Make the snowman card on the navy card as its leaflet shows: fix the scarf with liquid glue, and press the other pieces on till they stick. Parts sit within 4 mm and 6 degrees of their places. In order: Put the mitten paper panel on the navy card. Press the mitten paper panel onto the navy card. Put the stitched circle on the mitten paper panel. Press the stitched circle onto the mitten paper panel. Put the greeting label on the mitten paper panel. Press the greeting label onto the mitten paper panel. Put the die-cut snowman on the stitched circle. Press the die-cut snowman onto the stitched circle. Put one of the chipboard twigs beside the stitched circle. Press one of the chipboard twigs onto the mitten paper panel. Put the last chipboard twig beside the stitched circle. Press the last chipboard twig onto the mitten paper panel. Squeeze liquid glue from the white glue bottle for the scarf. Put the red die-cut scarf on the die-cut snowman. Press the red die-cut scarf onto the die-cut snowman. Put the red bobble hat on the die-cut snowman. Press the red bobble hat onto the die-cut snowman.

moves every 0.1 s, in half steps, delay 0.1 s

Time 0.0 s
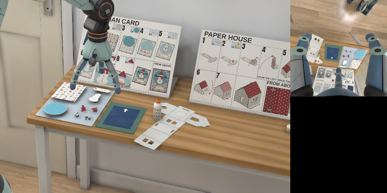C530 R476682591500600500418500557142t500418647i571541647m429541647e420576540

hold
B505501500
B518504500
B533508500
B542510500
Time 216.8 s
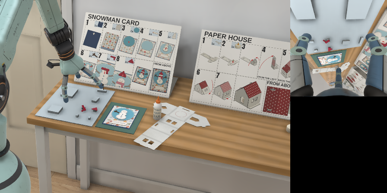C530 R453726658532593516564466569142t500418646i571541646m429541647e424597597

R451500512503500486500
R449498512505498487500
R449498512505498487500
R449498512503500486500
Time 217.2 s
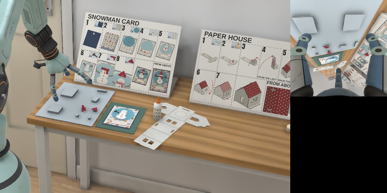C530 R442725662542589519559457568142t500418646i571541646m429541646e416598599

R449500512503500486500
R449500512505500485500m500500501
R448500511503498486500
R448502511504498488500m500500501
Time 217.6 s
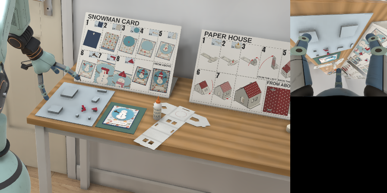C530 R431725664551583521554450567142t500418646i571541646m429541646e408600602

R451506512504500488500
R453512511503500486500
R451518512503498486500
R456524509504498488500
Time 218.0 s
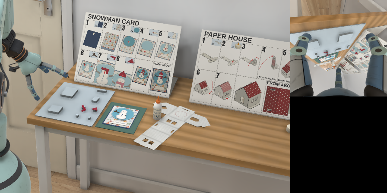C530 R420726667559577523548443567142t500418646i571541646m429541647e399604606

R463528509503500492500
R469528509502500495500
R477528507
R488532503m500499500
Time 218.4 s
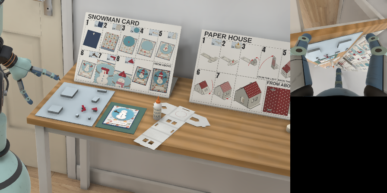C530 R413732669564573525544439566142t500418646i571541646m429541647e391612611

R498536501
R502540499
R502540499m500500499
R504540498
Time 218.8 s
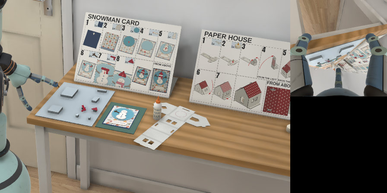C530 R412741669564573525544439566142t500418646i571541646m429540647e389618614

R510538498
R516536496
R519530494m500501500
R516520496
